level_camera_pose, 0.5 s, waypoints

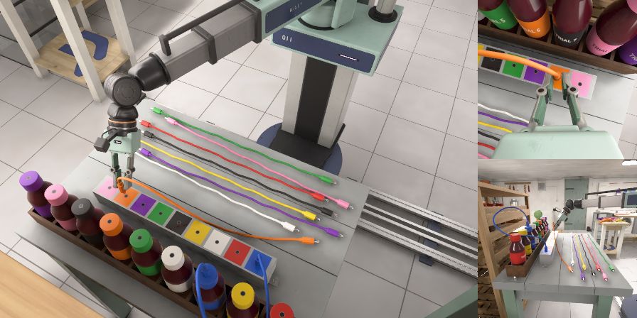R -293 755 499, -10 81 -57, -98 0 18, 15. Base. Camera 1666, -1 80 60, 100 1 0
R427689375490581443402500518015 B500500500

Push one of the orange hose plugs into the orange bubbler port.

R427694375490581443401500517000
